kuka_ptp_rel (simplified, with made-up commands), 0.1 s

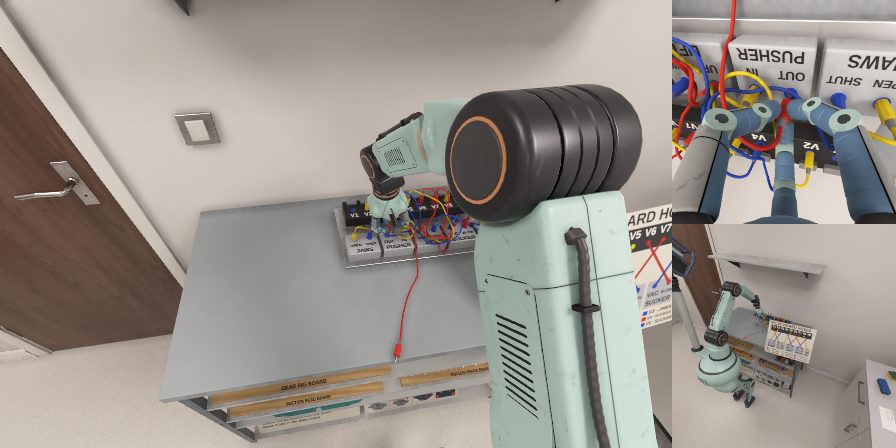R joints -6 31 92 -20 44 -43, 559 6 946, 14 -21 -97, 47 87 -11, 8, tips 0 -12 146, 10 6 146, -11 7 147. Torso joints 274. Base. Camera 52 202 1523, 67 -7 -74, -10 -99 0

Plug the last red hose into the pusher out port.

PTP_REL {A1 0.00, A2 0.15, A3 0.05, A4 -0.07, A5 -0.19, A6 0.09}
GRIP(0.0)
